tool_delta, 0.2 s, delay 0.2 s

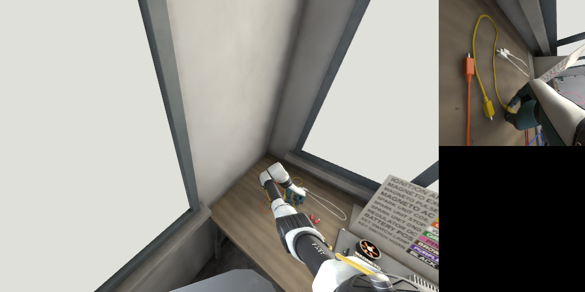R 389 723 402, 1 88 -48, 100 1 4, 1, tips 15 35 125, 16 57 125, 7 45 63, -10 42 56, -22 42 51. Base. Camera 738, 0 63 78, 100 0 0

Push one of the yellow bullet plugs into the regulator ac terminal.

R489494507486476481499t501511497i502490497m500500500r500500501l501499501 B500500500
